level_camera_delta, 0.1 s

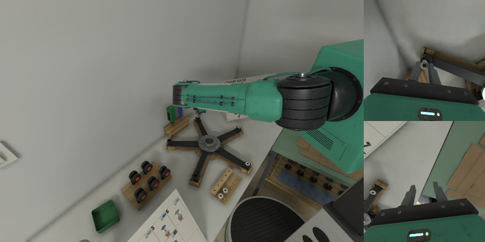R 597 685 834, 0 100 0, 99 0 -17, 47. L 78 756 951, -8 97 23, 30 24 -92, 23. Base. Camera 852, -3 65 76, 100 5 0

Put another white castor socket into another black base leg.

R500500500500500500500 L500504497500500501478 B500500500
